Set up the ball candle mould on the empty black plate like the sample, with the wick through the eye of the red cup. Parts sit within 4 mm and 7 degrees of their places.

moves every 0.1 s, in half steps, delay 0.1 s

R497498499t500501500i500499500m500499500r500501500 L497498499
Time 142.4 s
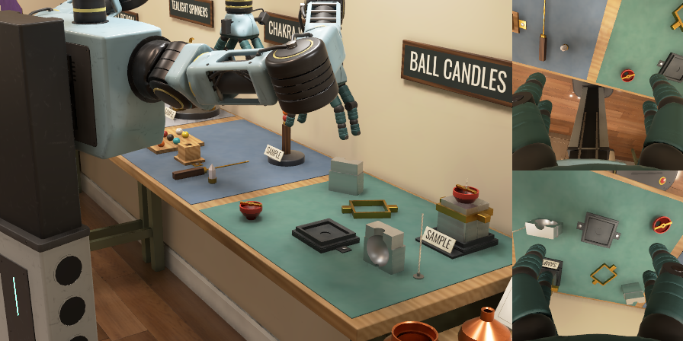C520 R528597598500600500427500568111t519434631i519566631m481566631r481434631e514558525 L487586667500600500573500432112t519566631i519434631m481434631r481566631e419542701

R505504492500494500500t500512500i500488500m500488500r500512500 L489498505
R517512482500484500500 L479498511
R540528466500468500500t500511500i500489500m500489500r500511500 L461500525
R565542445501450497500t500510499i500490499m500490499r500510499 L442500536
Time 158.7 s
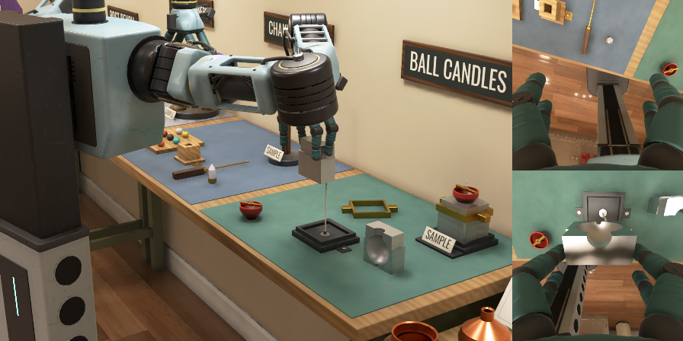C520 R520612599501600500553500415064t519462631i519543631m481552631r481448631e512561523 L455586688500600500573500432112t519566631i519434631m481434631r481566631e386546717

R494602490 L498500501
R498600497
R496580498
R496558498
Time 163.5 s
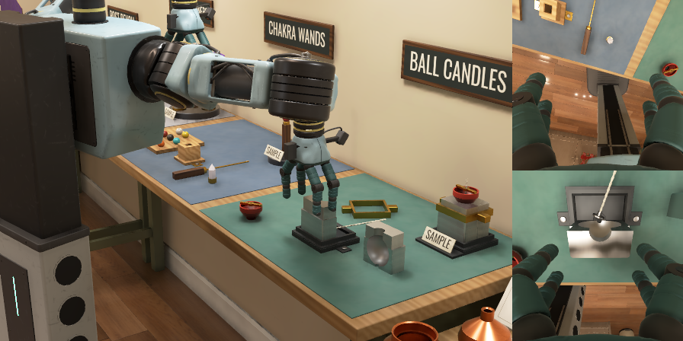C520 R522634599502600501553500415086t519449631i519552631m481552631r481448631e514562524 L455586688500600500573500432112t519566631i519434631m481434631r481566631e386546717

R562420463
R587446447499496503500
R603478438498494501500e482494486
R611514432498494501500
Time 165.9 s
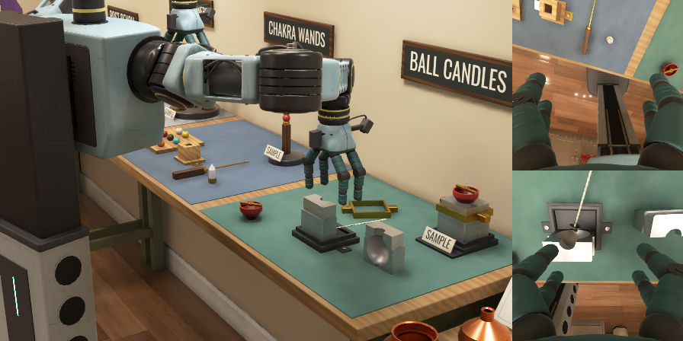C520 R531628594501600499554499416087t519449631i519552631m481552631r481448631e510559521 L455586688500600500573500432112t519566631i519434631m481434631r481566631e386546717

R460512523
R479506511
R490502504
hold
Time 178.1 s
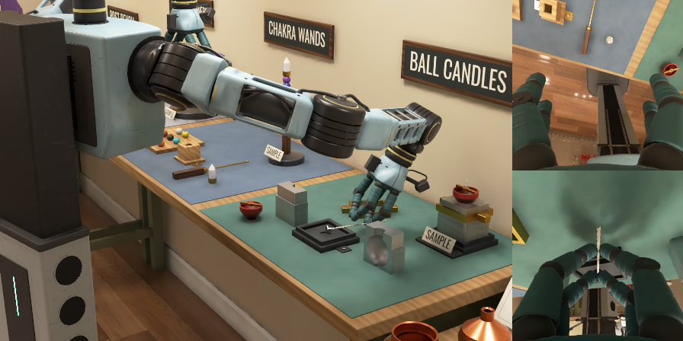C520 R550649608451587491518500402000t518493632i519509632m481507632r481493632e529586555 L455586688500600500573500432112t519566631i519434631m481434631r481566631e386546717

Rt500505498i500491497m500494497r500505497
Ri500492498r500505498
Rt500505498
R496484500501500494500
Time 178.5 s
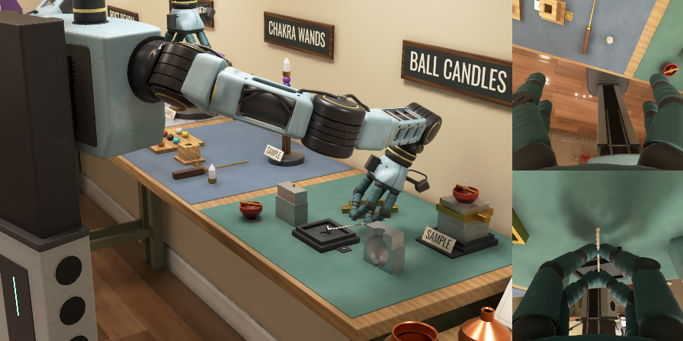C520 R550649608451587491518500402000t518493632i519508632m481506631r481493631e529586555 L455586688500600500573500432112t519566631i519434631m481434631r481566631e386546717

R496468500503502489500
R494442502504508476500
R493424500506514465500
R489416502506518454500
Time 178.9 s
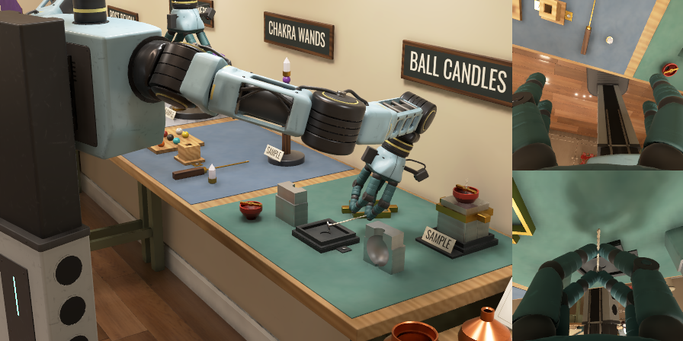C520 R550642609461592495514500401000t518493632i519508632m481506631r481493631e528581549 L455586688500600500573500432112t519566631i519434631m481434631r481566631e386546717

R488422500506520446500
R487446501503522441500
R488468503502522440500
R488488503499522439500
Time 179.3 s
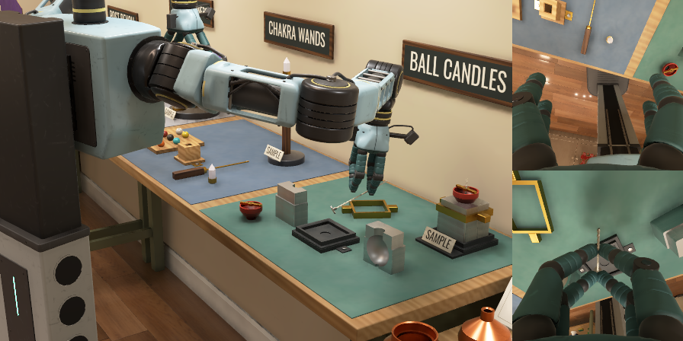C520 R549631609495600500501500400000t518494632i519508632m481506631r481493631e524573538 L455586688500600500573500432112t519566631i519434631m481434631r481566631e386546717

R488496503498520440500
R488500503496520441500
R489500505495520439500
R489500505492522439500
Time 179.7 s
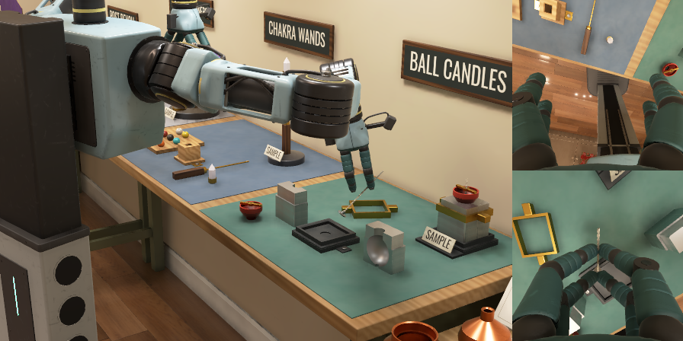C520 R549631609526596497490499400000t518494632i519508632m481506631r481493631e523572535 L455586688500600500573500432112t519566631i519434631m481434631r481566631e386546717

R490502506492522439500
R490508506488522439500
R492514505486520440500e522554564
R492522505485520443500
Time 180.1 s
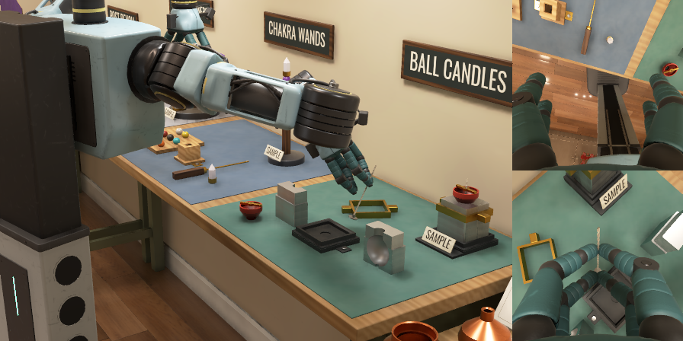C520 R548632610561578485476500403000t518494632i519508632m481506631r481493631e526580543 L455586688500600500573500432112t519566631i519434631m481434631r481566631e386546717

R493530504487518449500
R493530504489514464500e512534561
R494524502492508476500e512508549
R497512499e509494530
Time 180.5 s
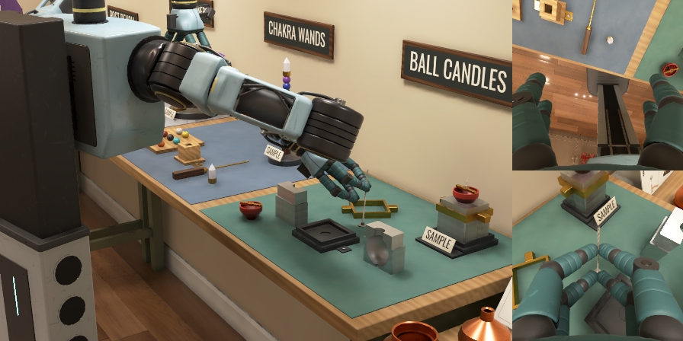C520 R548636611575561475468500405000t518494632i519508632m481506631r481493631e527587551 L455586688500600500573500432112t519566631i519434631m481434631r481566631e386546717

R499506498498502494500e506494513
hold
hold
R497498499
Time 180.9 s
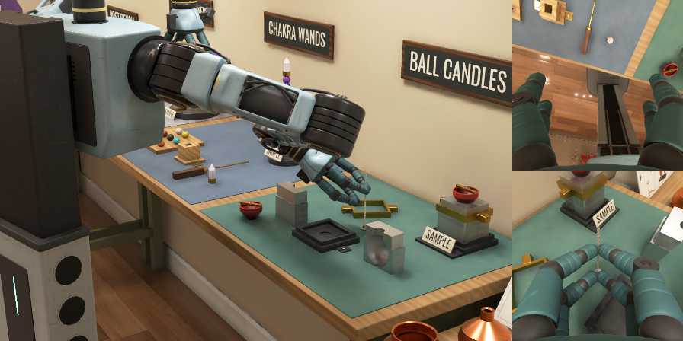C520 R548637610578557473467501406000t518494632i519508632m481506631r481493631e529586555 L455586688500600500573500432112t519566631i519434631m481434631r481566631e386546717

hold
R497502499498500501500
R497506499
R496510498e504494510
R498512497497500499500
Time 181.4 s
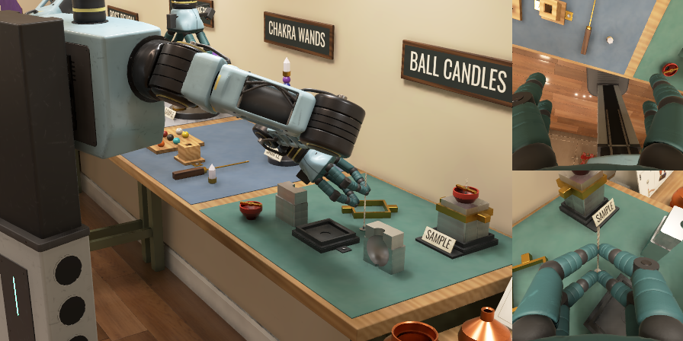C520 R547638610577557473467500406000t518494632i519508632m481506631r481493631e529586556 L455586688500600500573500432112t519566631i519434631m481434631r481566631e386546717

R499512498i500492496
R497510499e504496510
hold
hold
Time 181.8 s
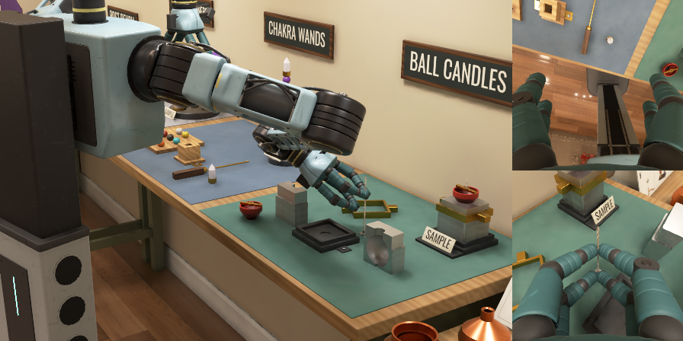C520 R548640610577557472467499406000t518494632i519508631m481506631r481493631e529585557 L455586688500600500573500432112t519566631i519434631m481434631r481566631e386546717

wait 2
Rt500502499i500496498m500498499r500502499
Rt500499500i500500501m500501500r500501500
Rt500498500i500502500m500502500r500498500
Rt500496500i500504500m500504500r500496500
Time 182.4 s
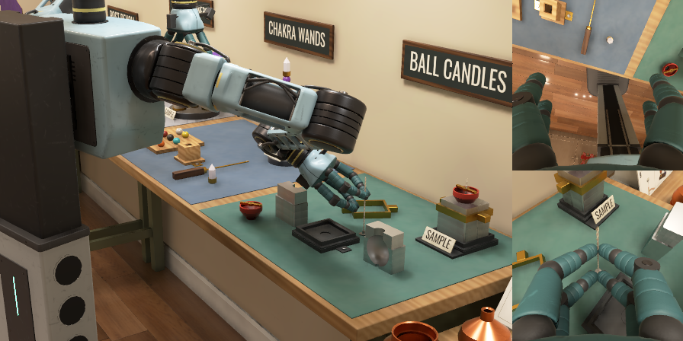C520 R547640610577557472467499406000t518492632i519509632m481507631r481493631e529585557 L455586688500600500573500432112t519566631i519434631m481434631r481566631e386546717

Rt500490499i500510499m500509500r500490500
Ri500508499r500492500
Rt500494500
Ri500502500
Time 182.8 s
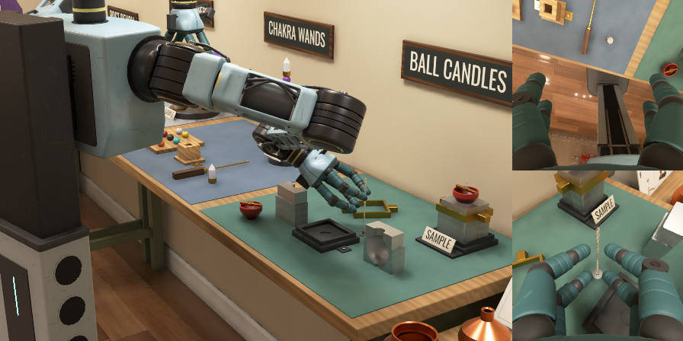C520 R547640610577557472467499406017t518483631i519517631m481515631r481484631e529585557 L455586688500600500573500432112t519566631i519434631m481434631r481566631e386546717

Rm500502500
Rt500501500
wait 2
R491494501e503496508
R483488506e507486519
R470478512501500502500e517454541
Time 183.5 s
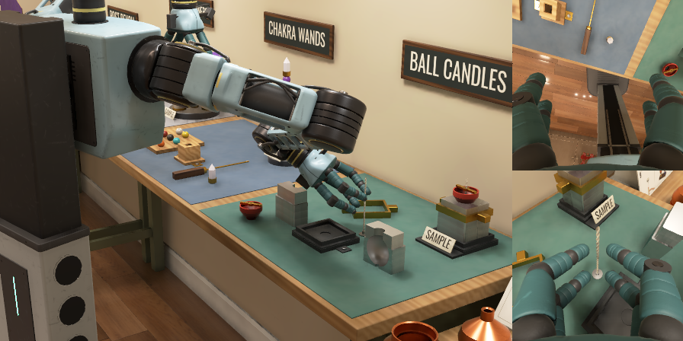C520 R547640610577557472467499406018t518483631i519517631m481517631r481484631e530584557 L455586688500600500573500432112t519566631i519434631m481434631r481566631e386546717

R461472513e521434555
R464472511500502500500e517434558
R471476506e512448545
Re505468530
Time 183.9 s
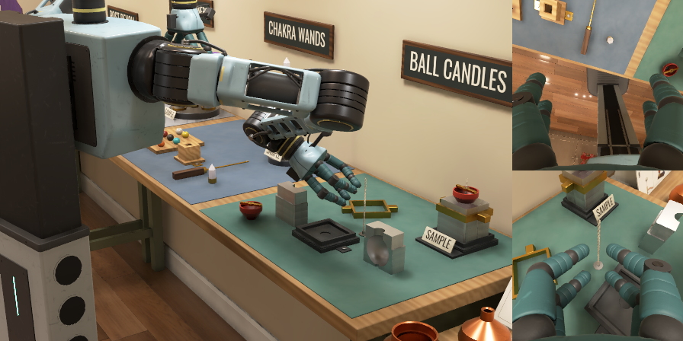C520 R542636613577557473467499406017t518483631i519517631m481517631r481484631e532576565 L455586688500600500573500432112t519566631i519434631m481434631r481566631e386546717

R491492501
hold
hold
hold
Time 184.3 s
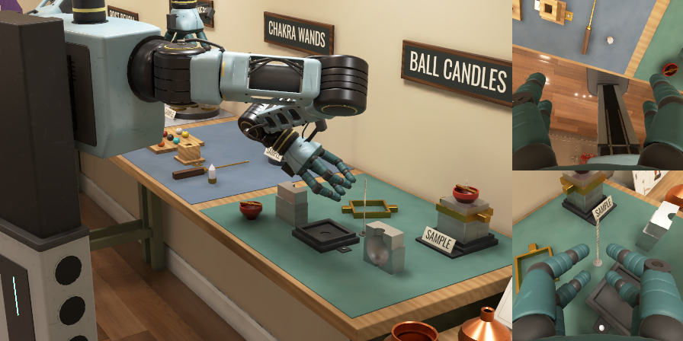C520 R540634613577557472466499406017t518483631i519517631m481517631r481484631e533572568 L455586688500600500573500432112t519566631i519434631m481434631r481566631e386546717

R499490498502500506500
R501478497505498511500
R504460495508498524500
R508446495511496533500
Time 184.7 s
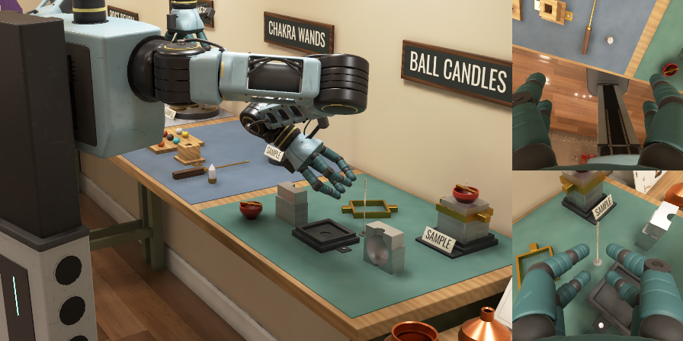C520 R540632613574562474467499406017t518483631i519517631m481517631r481484631e533570564 L455586688500600500573500432112t519566631i519434631m481434631r481566631e386546717

R512440493515494543500
R512444493517494546500
R515460493518494548500
R515476493516494549500
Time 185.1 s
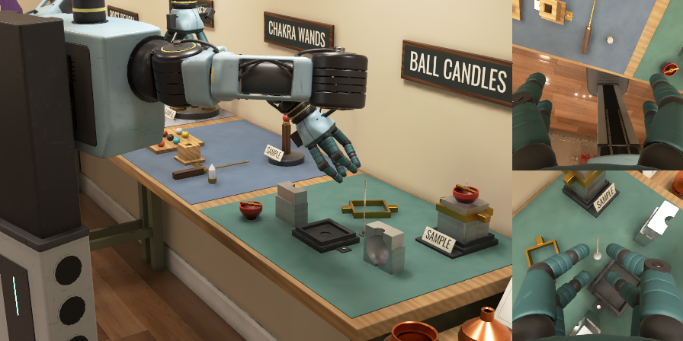C520 R542623612555582482470499404017t518483631i519517631m481517631r481484631e529565548 L455586688500600500573500432112t519566631i519434631m481434631r481566631e386546717

R516488495518494550500
R515494493516494551500
R515496493516494551500
R515496493514494548500
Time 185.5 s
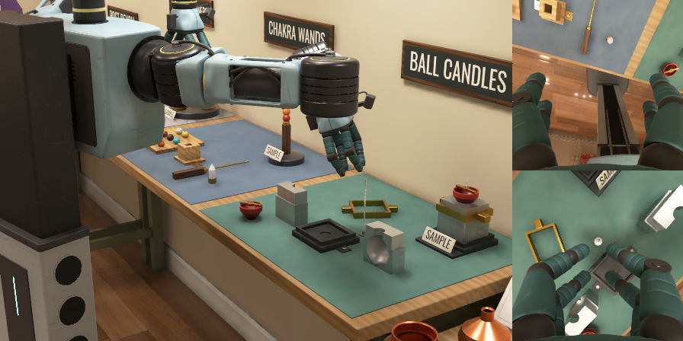C520 R544622611531595491474499404017t518483631i519517631m481517631r481484631e526565540 L455586688500600500573500432112t519566631i519434631m481434631r481566631e386546717

R513496494513494544500
R511496495512496537500
R507498496508496528500
R504500495505498518500
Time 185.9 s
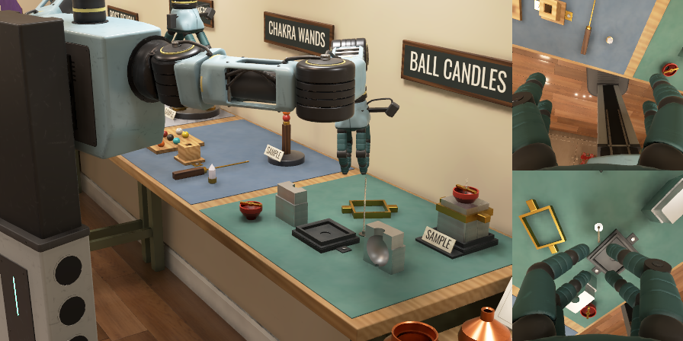C520 R546622611506600499477500403017t518483631i519517631m481517631r481484631e524566537 L455586688500600500573500432112t519566631i519434631m481434631r481566631e386546717

hold
hold
hold
R498504501
R498510501
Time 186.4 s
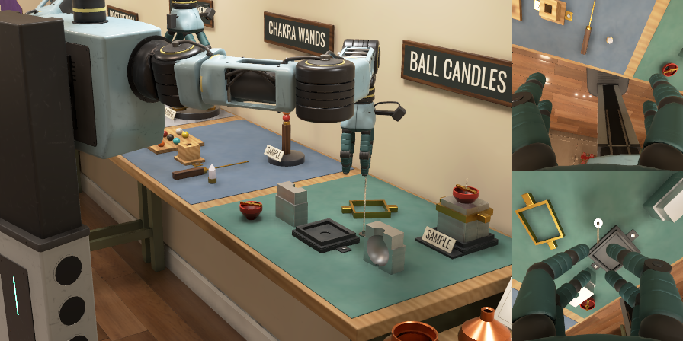C520 R547622610500600500478500403017t518483631i519517631m481517631r481484631e524566537 L455586688500600500573500432112t519566631i519434631m481434631r481566631e386546717

R497520499
R497526499
R497530499
R497528499
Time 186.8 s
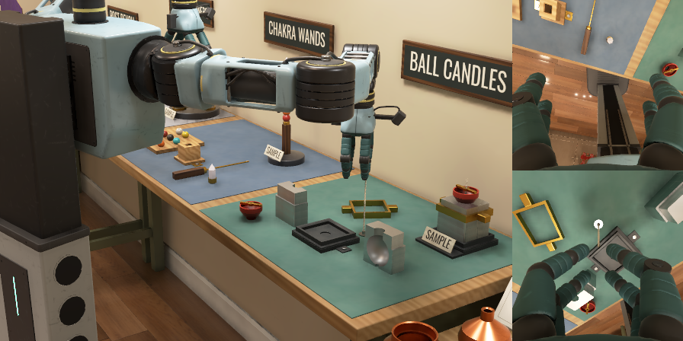C520 R547626610500600500478500403017t518483631i519517631m481517631r481484631e524566537 L455586688500600500573500432112t519566631i519434631m481434631r481566631e386546717

R497520499
R497514499
hold
hold
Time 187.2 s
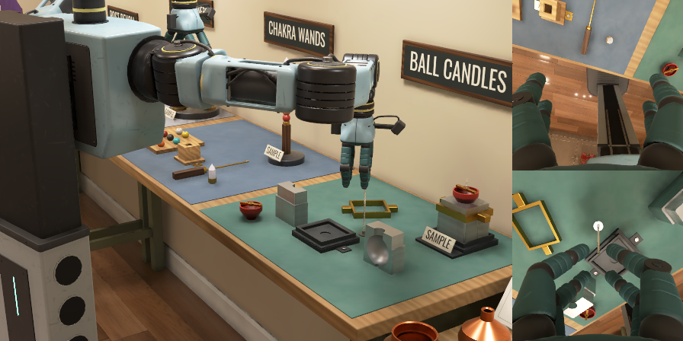C520 R547629610500600500478500403017t518483631i519517631m481517631r481484631e524567537 L455586688500600500573500432112t519566631i519434631m481434631r481566631e386546717

hold
Rt500506500i500494500m500495500r500505500
hold
Rt500506500m500495500r500505500
Rt500506500i500494500m500495500r500505500
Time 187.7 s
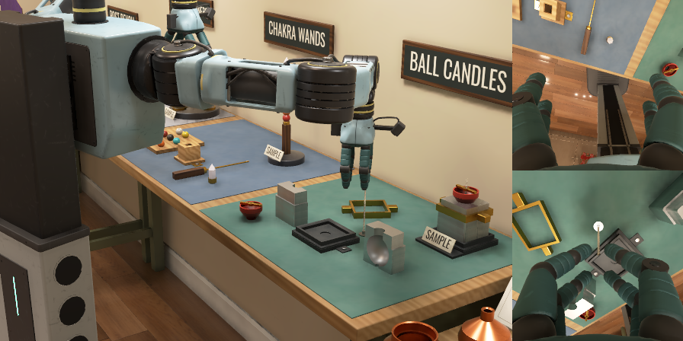C520 R547630610500600500478500403008t518488631i519513631m481513631r481487631e524567537 L455586688500600500573500432112t519566631i519434631m481434631r481566631e386546717

Rt500506500i500494500m500495500r500505500
Rt500506500i500494500m500495500r500505500
Rt500501500i500499500m500495500r500505500
Rt500503498i500496498m500498499r500502499
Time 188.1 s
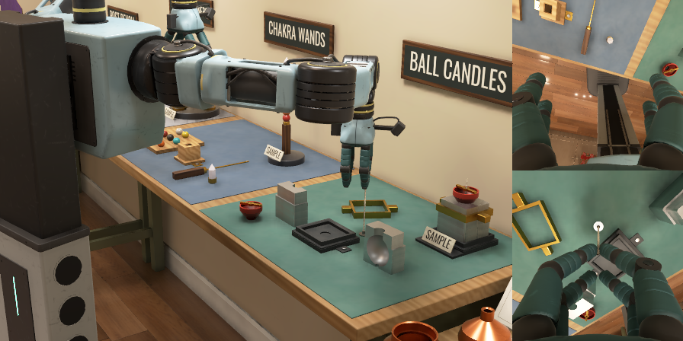C520 R547630610500600500478500403000t518493632i519509632m481508631r481492631e524567537 L455586688500600500573500432112t519566631i519434631m481434631r481566631e386546717

Rt500505498i500493497m500496498r500504498
Rt500505498
Ri500492497m500496498r500504498
hold
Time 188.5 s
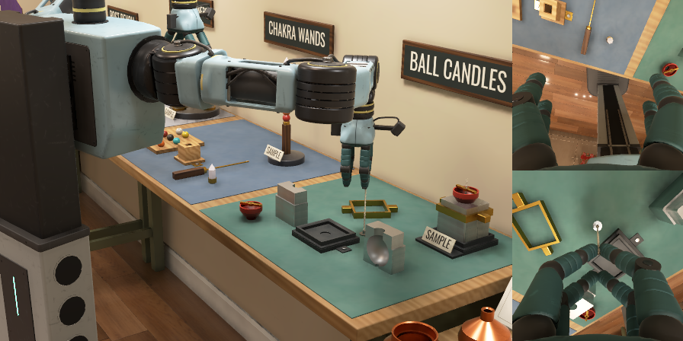C520 R547630610500600500478500403000t518494631i519509632m481507631r481494631e524567537 L455586688500600500573500432112t519566631i519434631m481434631r481566631e386546717

hold
R497492499
R496482500
R489468497499498498500
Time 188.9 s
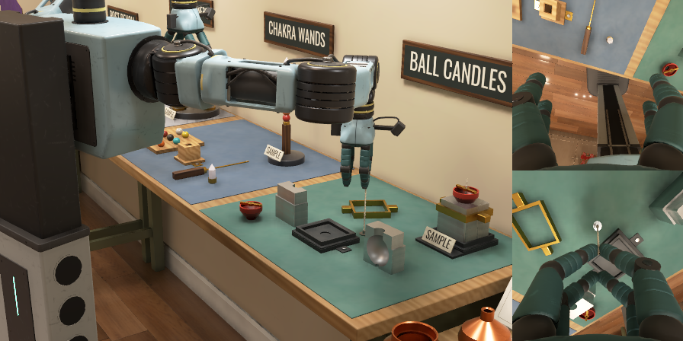C520 R547629610500600500478500403000t518494631i519509632m481507631r481494630e524567537 L455586688500600500573500432112t519566631i519434631m481434631r481566631e386546717

R480458494499494498500
R464458487500488500500
R447462484500482500500
R431476480500476500500
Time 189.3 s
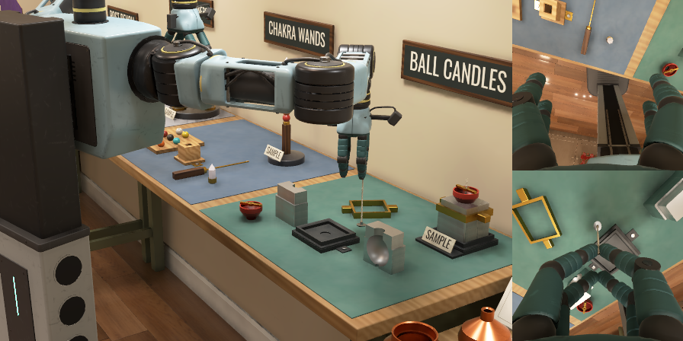C520 R544623609501600500481500402000t518494631i519508632m481507631r481494630e523566535 L455586688500600500573500432112t519566631i519434631m481434631r481566631e386546717

R424488477498474501500
R424498477499474503500
R433504480499476503500
R451506486
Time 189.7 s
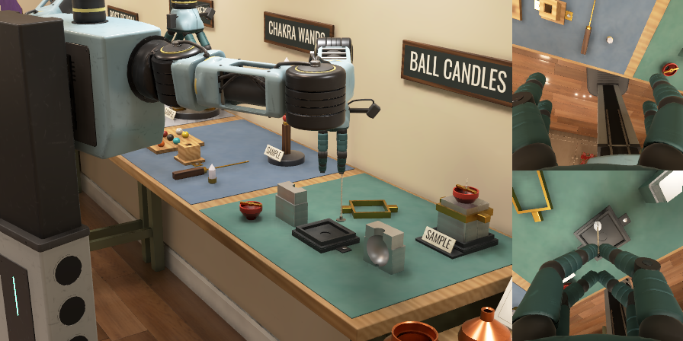C520 R532620606501600500495500400000t518494631i519508632m481507631r481494630e519567530 L455586688500600500573500432112t519566631i519434631m481434631r481566631e386546717

R469506491500490500500
hold
R492500498
hold
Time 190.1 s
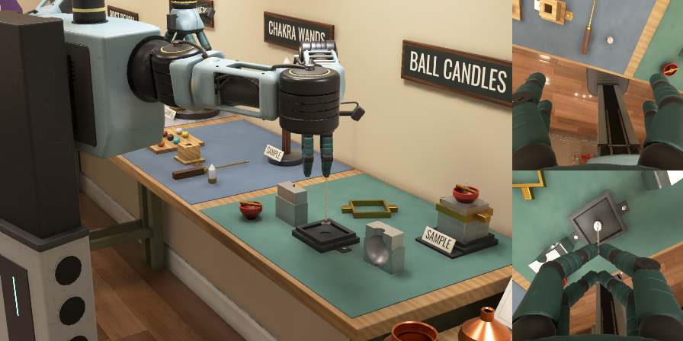C520 R526622604501600500503500400000t518494631i519508632m481507631r481494630e517568527 L455586688500600500573500432112t519566631i519434631m481434631r481566631e386546717

hold
hold
R499504498
R499510498498498501500
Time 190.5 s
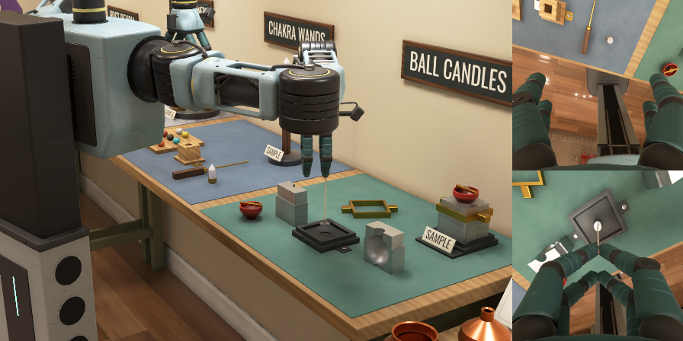C520 R526622604501600500503500400000t518494631i519508632m481507631r481494630e517568527 L455586688500600500573500432112t519566631i519434631m481434631r481566631e386546717

R499516498
R499520498
R499520498
R499518498
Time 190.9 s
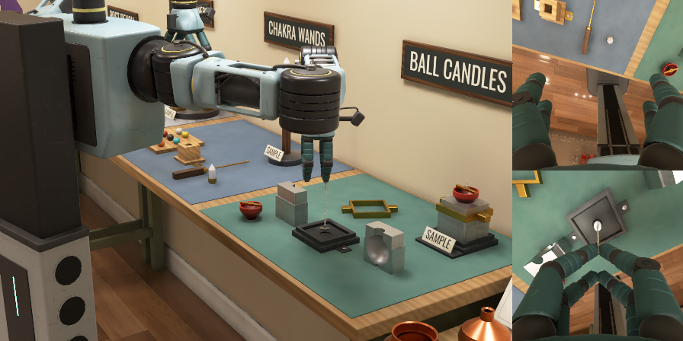C520 R526625604500600499504499400000t518494631i519508632m481507631r481494630e517568528 L455586688500600500573500432112t519566631i519434631m481434631r481566631e386546717

R497512499
R497510499
R497506499
R497504499
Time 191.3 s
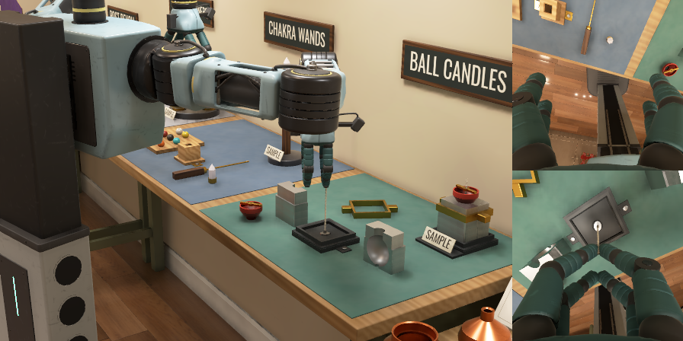C520 R526627603500600499504499400000t518494631i519508632m481507631r481494630e517568528 L455586688500600500573500432112t519566631i519434631m481434631r481566631e386546717

hold
hold
R498500501
hold
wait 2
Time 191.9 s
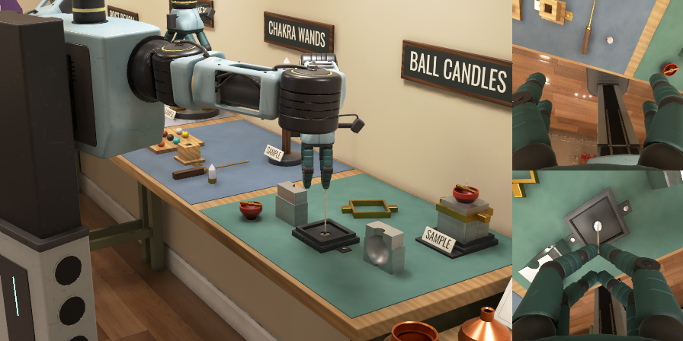C520 R526627604500600499504499400000t518494631i519508632m481507631r481494630e517568528 L455586688500600500573500432112t519566631i519434631m481434631r481566631e386546717

hold
Rt500502499i500497498m500498499r500502499
Rt500499500i500499500m500499500r500499500
Rt500498500i500502500m500502500r500498500
Rt500496500i500504500m500505500r500496500
Rt500489500i500510500m500510500r500491500
Rm500508500r500492500
Rt500494499i500505499
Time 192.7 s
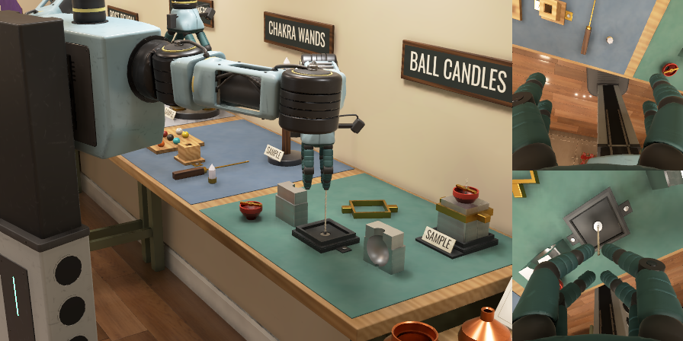C520 R526628604500600499504499400015t518485632i519516632m481514631r481486631e517568528 L455586688500600500573500432112t519566631i519434631m481434631r481566631e386546717

hold
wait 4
R497492499t500487500i500513500m500513500r500487500
R497482499t500475500i500524500m500525500r500475500
R495470503500498500500t500467500i500533500m500534500r500466500
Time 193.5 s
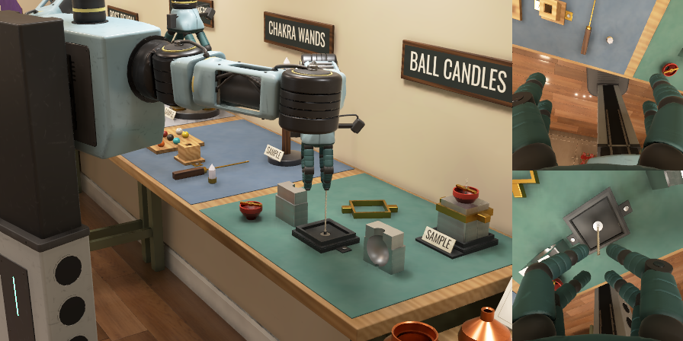C520 R526627604500600499504499400021t518481631i519519631m481518631r481482631e517568528 L455586688500600500573500432112t519566631i519434631m481434631r481566631e386546717

R489460509500494500500i500526500
R478460526500484500500
R467466542500472500500
R454486562500460500500r500497500
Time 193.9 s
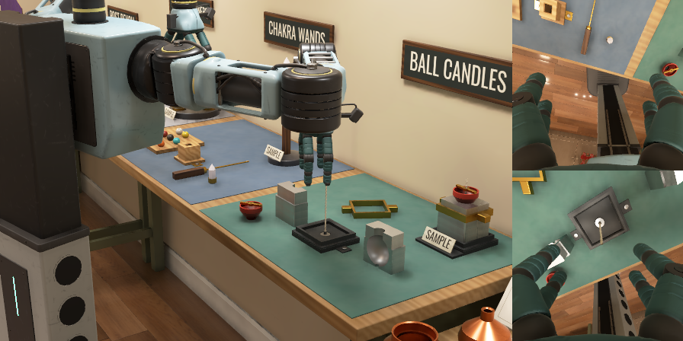C520 R524621606500600499509499400085t518449631i519550631m481550631r481450631e520567531 L455586688500600500573500432112t519566631i519434631m481434631r481566631e386546717

R446506572500452500500e546482577 Le500500500
R442530577500448500500e547482586
R444546573502450499500
R453556560503458501500
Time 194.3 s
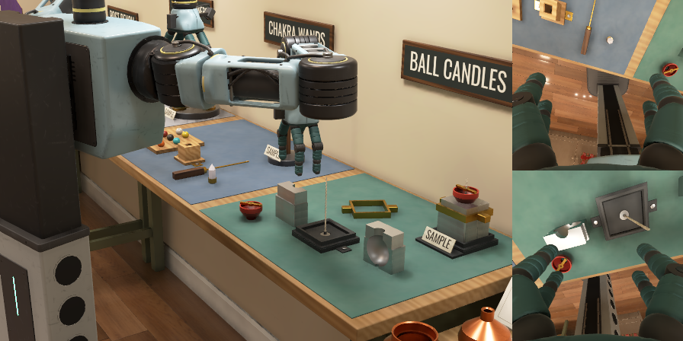C520 R516623618500600499536499407087t518448631i519552631m481552631r481448631e528564545 L455586688500600500573500432112t519566631i519434631m481434631r481566631e386546717

R462558545503470501500
R478548526503482501500
R489536512
hold
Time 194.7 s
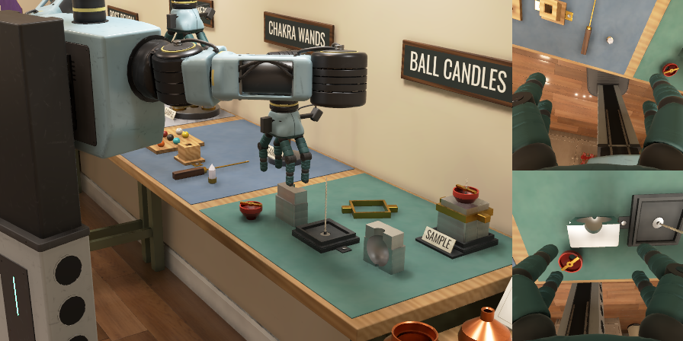C520 R510631626500600499551499414087t518448631i519552631m481552631r481448631e531565553 L455586688500600500573500432112t519566631i519434631m481434631r481566631e386546717

R497508499
R497502499500500500500
hold
hold
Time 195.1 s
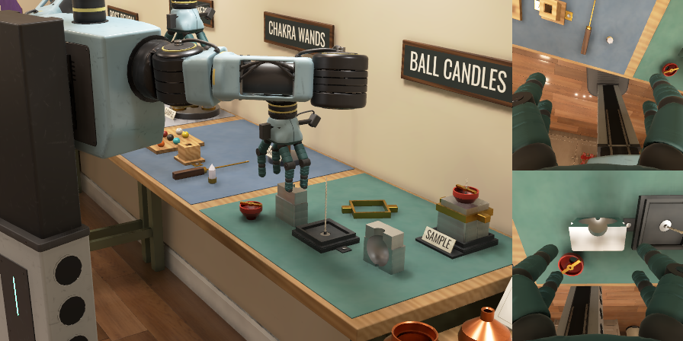C520 R510634626500600500552500415087t518448631i519552631m481552631r481448631e531566554 L455586688500600500573500432112t519566631i519434631m481434631r481566631e386546717

R499504498
R499512498
R499522498
R500530500
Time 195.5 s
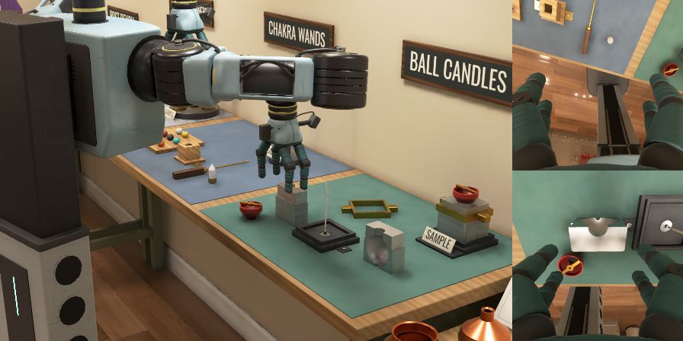C520 R510635626500600500553500415087t518448631i519552631m481552631r481448631e531566554 L455586688500600500573500432112t519566631i519434631m481434631r481566631e386546717

R500532500
R499530498
R499522498
R497516499
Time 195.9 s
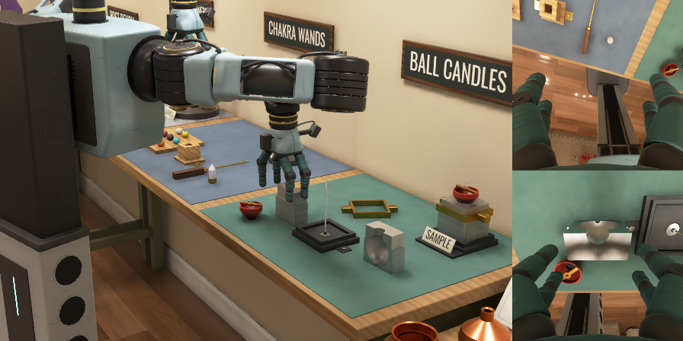C520 R510641626500600500553500415087t518448631i519552631m481552631r481448631e531568555 L455586688500600500573500432112t519566631i519434631m481434631r481566631e386546717

hold
hold
hold
Rt500510500i500492500
Rt500513500i500489500
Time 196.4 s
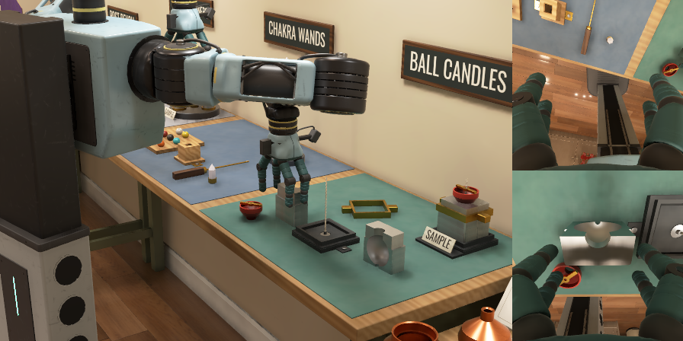C520 R510642626500600500553500415087t518448631i519552631m481552631r481448631e531569555 L455586688500600500573500432112t519566631i519434631m481434631r481566631e386546717

Ri500489500
Ri500492500
Rt500504500i500495500
Rt500506501i500492500
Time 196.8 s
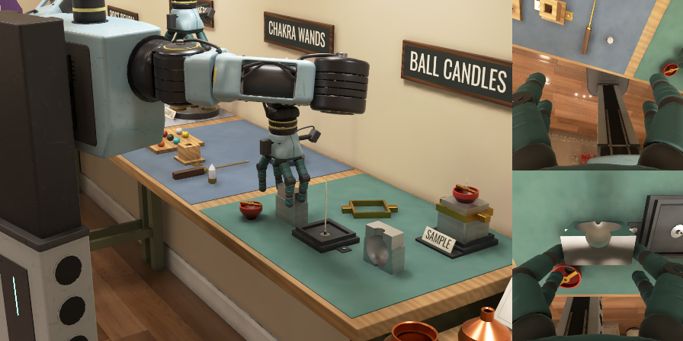C520 R510642626500600500553500415067t518459631i519542631m481552631r481448631e531569555 L455586688500600500573500432112t519566631i519434631m481434631r481566631e386546717

Rt501508501i500488499
Rt501510501i500486499
Rt501510500i500484499
Rt500510499
Rt499510498
hold
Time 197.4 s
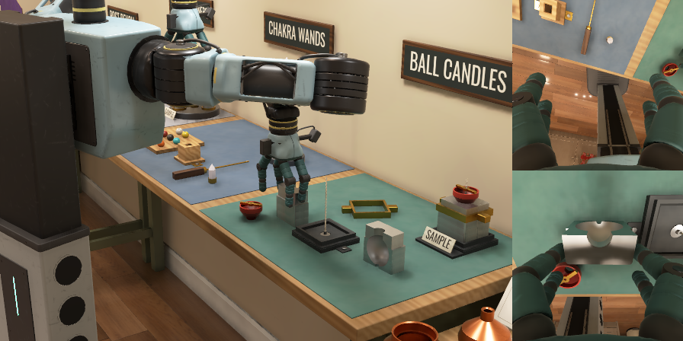C520 R510642626500600500552500415064t519462632i519543631m481552631r481448631e531569555 L455586688500600500573500432112t519566631i519434631m481434631r481566631e386546717

hold
R497494499
R498488497
R496476493
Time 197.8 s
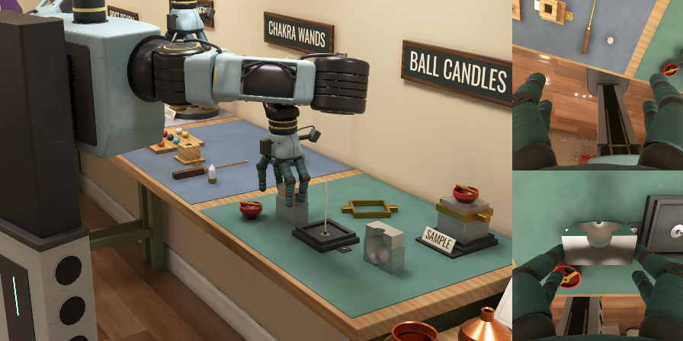C520 R510642626500600500553500415065t518461631i519542631m481552631r481448631e531569555 L455586688500600500573500432112t519566631i519434631m481434631r481566631e386546717

R491468486
R486462478
R485462465
R489468453500498500500
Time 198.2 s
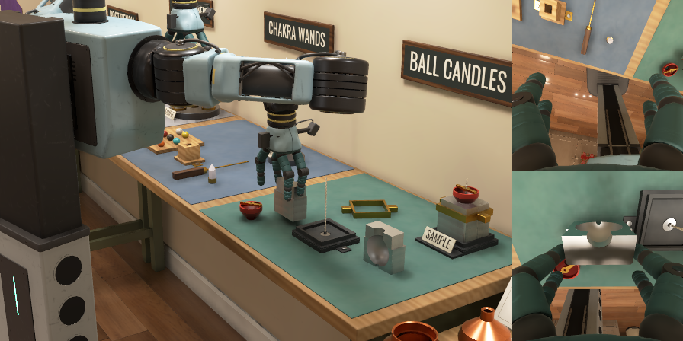C520 R509637624500600500553500415065t518461631i519542631m481552631r481448631e530568552 L455586688500600500573500432112t519566631i519434631m481434631r481566631e386546717

R497476443
R510488437
R521494435
R528498435
